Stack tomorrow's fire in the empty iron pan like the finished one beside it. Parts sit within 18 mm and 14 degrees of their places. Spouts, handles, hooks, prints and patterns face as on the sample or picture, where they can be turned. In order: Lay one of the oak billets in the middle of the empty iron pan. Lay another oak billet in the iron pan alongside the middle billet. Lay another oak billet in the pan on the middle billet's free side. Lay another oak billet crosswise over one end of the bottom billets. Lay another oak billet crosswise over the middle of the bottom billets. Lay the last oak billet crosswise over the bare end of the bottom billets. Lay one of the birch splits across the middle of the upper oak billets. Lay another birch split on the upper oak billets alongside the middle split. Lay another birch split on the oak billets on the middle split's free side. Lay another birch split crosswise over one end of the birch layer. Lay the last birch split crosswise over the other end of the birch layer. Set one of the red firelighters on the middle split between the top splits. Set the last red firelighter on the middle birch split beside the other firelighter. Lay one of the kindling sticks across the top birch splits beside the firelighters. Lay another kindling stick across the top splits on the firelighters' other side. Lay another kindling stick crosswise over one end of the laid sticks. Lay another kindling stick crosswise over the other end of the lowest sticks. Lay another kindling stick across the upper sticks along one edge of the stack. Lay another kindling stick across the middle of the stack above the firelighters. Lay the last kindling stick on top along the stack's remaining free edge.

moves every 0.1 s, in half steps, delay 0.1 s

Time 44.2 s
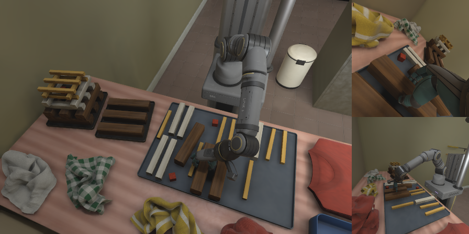C552 R519684337500600500406500535037t513514605i518563605m503564605e560608401

R452404534500496500500t500512498i500492499
R423416552500494500500t501517497i499489498m500494499
R402438566500494500500t502523495i499485497m500492498
R390460575502494501500t502526494i499483496m500491498
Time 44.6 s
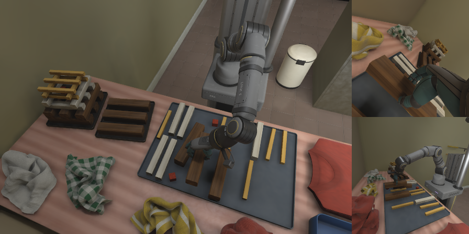C552 R513670341500600499406500534037t512513604i518563605m503563605e558601408

R384476580502494501500
R384486580500494500500t502525494i500484496
R381490580500492500500t502523494i500485496
R381494580500492500500t502522495i500486497m501492498
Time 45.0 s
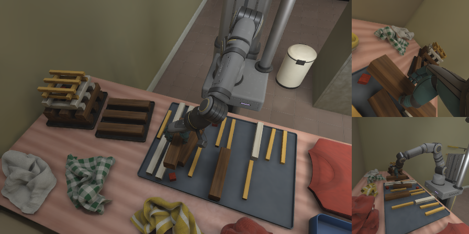C552 R494665354500600500405500530037t512514605i517563605m503563605e553594416

R381498580500492500500t501521496i499487497m501493498
R383502581500492500500t501520496m500493498
R381502580500494500500t501519496i500488497
R383504582500494500500m500494498
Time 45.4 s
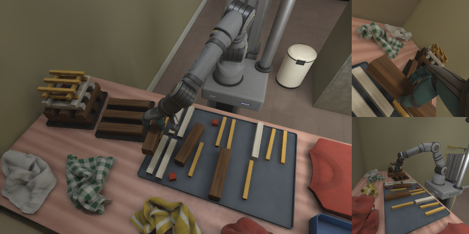C552 R474664367500600500403500525037t512513605i517562605m504563605e547592421

R381504580502492501500t501518496
R383506582t502519496
R381506580499492502500t502521495i499487497m500493498
R384508580499492502500t502524494i499485497m500492498
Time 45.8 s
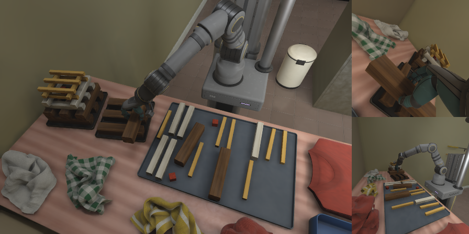C552 R454666381500600501402500521037t512513604i518562605m504563605e539594423

R384510580499492502500t502525494
R389514576500494500500i499484496
R395518571500494500500m500491498
R418520555t502523494i499485496
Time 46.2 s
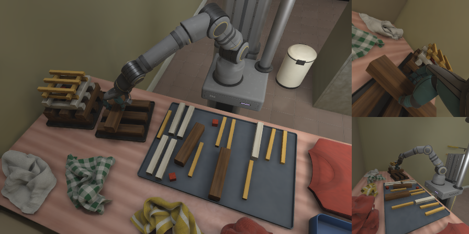C552 R434668395500600500402500517037t512514604i518563605m504563605e528598425

R445522539499496502500
R471518521t502522495i500486497m500493498
Rt502521496i500487497
R497504500
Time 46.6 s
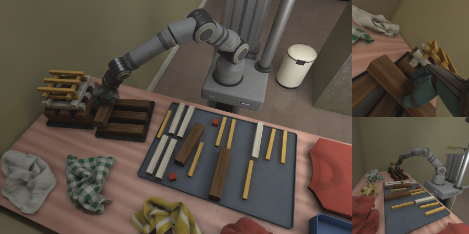C552 R423671402500600500401500515037t512514604i517562605m503563605e520603428

Rt502520496i500488497
Rt502519496m500494498
hold
Rt501520496
